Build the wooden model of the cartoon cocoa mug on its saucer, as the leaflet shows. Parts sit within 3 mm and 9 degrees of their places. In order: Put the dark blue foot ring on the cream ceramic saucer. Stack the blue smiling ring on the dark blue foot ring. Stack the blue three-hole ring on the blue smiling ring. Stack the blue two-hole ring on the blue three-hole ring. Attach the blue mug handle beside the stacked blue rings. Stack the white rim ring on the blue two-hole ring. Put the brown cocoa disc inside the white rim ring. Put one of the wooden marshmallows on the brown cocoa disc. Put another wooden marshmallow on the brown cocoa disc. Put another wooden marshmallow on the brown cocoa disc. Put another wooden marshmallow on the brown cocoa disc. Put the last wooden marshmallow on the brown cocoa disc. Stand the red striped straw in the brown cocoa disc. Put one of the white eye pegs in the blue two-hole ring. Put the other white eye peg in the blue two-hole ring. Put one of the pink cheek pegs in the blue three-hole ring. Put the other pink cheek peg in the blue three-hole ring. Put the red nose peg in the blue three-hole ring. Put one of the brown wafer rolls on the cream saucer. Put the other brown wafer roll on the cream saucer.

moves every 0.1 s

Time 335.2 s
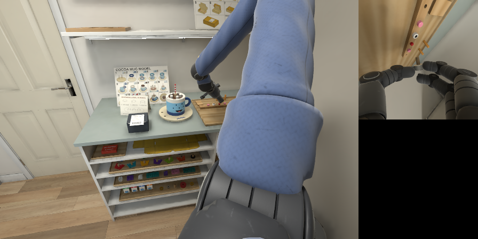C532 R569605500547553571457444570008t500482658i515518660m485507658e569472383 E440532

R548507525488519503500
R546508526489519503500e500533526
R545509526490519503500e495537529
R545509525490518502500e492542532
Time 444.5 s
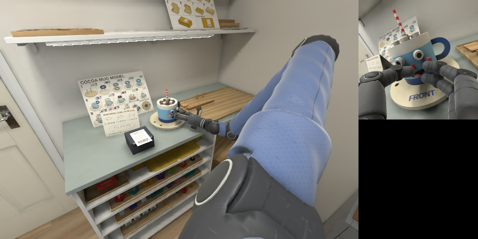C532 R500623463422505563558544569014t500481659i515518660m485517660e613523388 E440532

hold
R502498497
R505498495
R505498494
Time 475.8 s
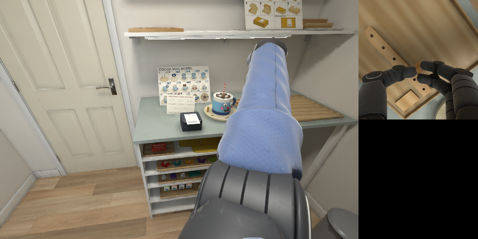C532 R648623510513599494442503419003t500485658i515513661m485508659e584526406 E440532

hold
hold
hold
hold
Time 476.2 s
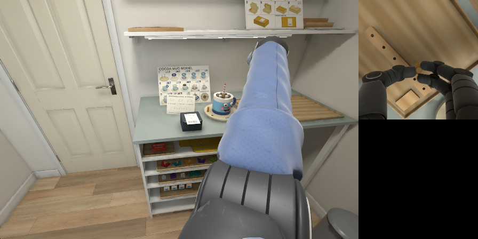C532 R648622510513599494442503419003t500485658i515513661m485508659e585525405 E440532

hold
R497492492500498500500
R493484486500496500500
R488482482500495501500
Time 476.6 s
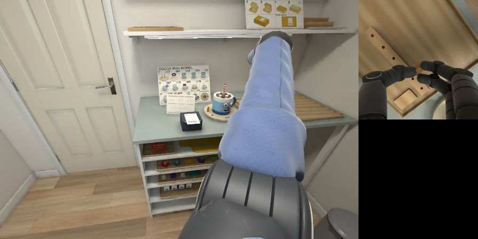C532 R647620507513599495444503417003t500485658i515513661m485508659e586519402 E440532

R486487479500494501500
R486491480500493500500
R487491480499493500500
R483490476499492501500
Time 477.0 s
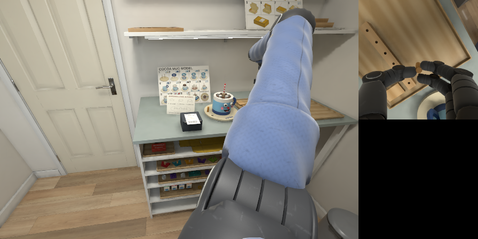C532 R641616499514599496453503412003t500485658i515513661m485508659e592504394 E440532

R476489470499488501500e508468477
R471487464499486501500e507464473
R464486461499483501500
R458487460499479501500
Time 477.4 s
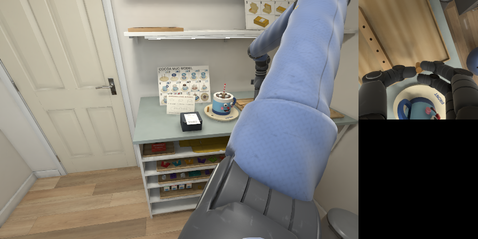C532 R629612485514599498472502404003t500485658i515513661m485508659e597485379 E440532

R452489464499477501500
R448490469499476501500
R443491477499475501500
R442492485498475501500t500503499i500493496
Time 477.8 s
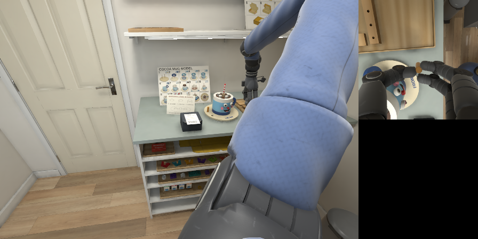C532 R607608471514599503507502400003t500485658i515513661m485508659e594470367 E440532

R440493494498474501500
R440495502499475500500
R440496511499476500500
R442496516499477500500
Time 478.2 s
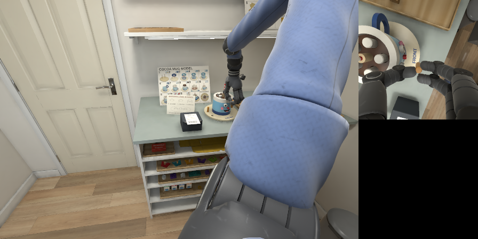C532 R584607471513599506540500408003t500485658i515513660m485508659e583464368 E440532

R449498520500480500500
R456499521500483500500
R468499517500488501500
R479499512501492501500
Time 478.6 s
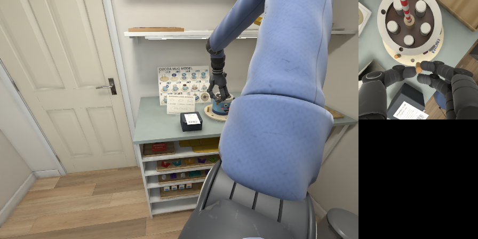C532 R561607480512599508566498425003t500485658i515513660m485508659e572465375 E440532

R491498506501496501500
R497498501
hold
hold
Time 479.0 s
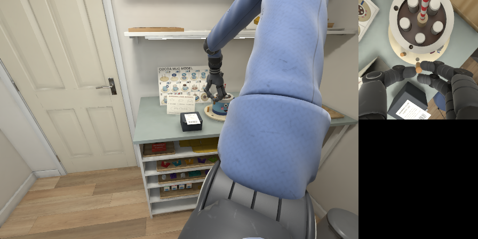C532 R558607482511599509568499427003t500485658i515513660m485508659e571465376 E440532

hold
hold
R501498498
R502498498
hold
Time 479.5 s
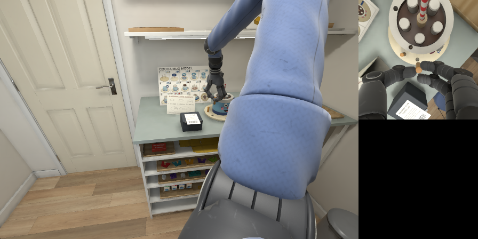C532 R558607482511599509568499427003t500485658i515513660m485508659e571465376 E440532

hold
hold
R500506499
R500515499
R500523499500500499500
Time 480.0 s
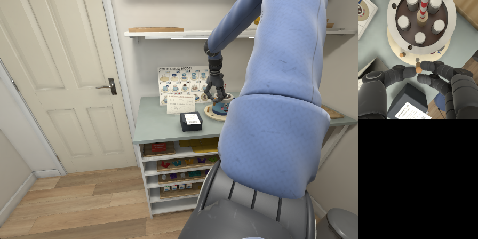C532 R558609482511599509568499427003t500485658i515513660m485508659e571467378 E440532

R499527498
R499529498
R499527498501500500500
R500522498
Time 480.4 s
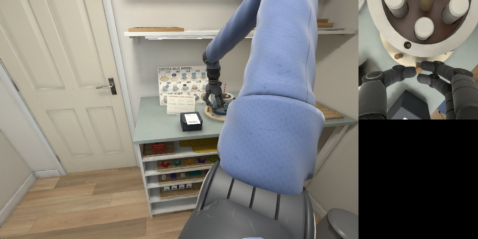C532 R558623482512599509568498427003t500485658i515513660m485508659e572473383 E440532

R500515498
R500507499
hold
hold
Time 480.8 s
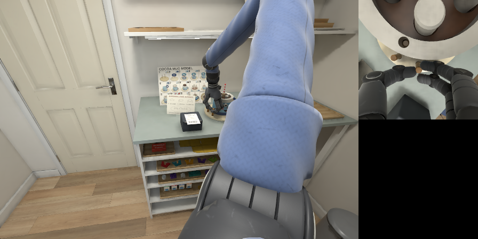C532 R558628482512599509568498427003t500485658i515513660m485508659e573476385 E440532

hold
R501499498501500500500
R501500498
R501500498
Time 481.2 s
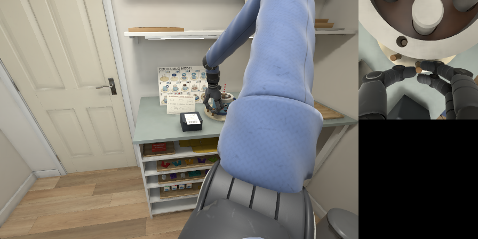C532 R558628482512599510568499427003t500485658i515513660m485508659e573476385 E440532

R501501498
R500502499
R500502499
hold
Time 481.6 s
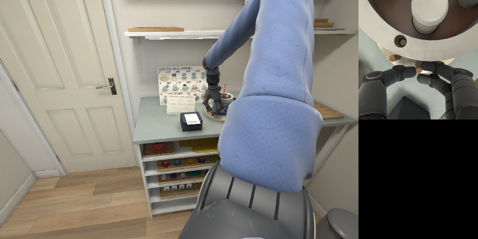C532 R558630482512599510568499427003t500485658i515513660m485508659e573477385 E440532

R500499498
hold
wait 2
R501502498
R501506498
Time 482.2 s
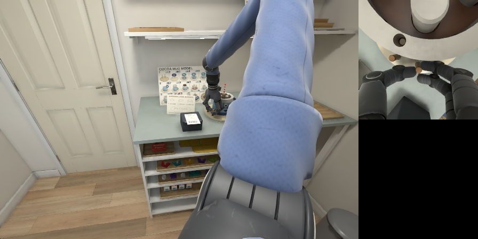C532 R558630482512599510568499427003t500485658i515513660m485508659e573477386 E440532

hold
R500500499
R500498499501500499500
hold
